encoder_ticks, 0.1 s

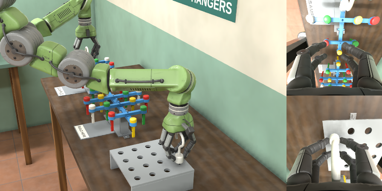R joints 28 24 31 37 143 112 -65, 553 -446 925, 0 0 -100, -100 -1 0, 22, tips 19 -18 146, 18 20 146, -18 6 142, -18 -6 142. L joints 17 -20 75 58 120 148 -77, 462 313 1035, 0 0 -100, 100 1 0, 40, tips 18 28 147, 18 -28 147, -18 -28 147, -18 28 147. Torso joints 840. Base. Camera 76 -1335 1584, 34 84 -41, 93 -38 0
2364,2317,2404,2469,3677,3325,1308,22,19,-18,146,18,20,146,-18,6,142,-18,-6,142,2243,1817,2903,2711,3410,3735,1171,40,18,28,147,18,-28,147,-18,-28,147,-18,28,147,840,0,0,2048

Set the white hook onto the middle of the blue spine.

2335,2240,2503,2515,3621,3428,1280,7,19,-2,140,18,-3,138,-18,-2,138,-18,2,138,2244,1815,2904,2712,3410,3735,1170,39,18,28,147,18,-28,147,-18,-28,147,-18,28,147,840,0,0,2048
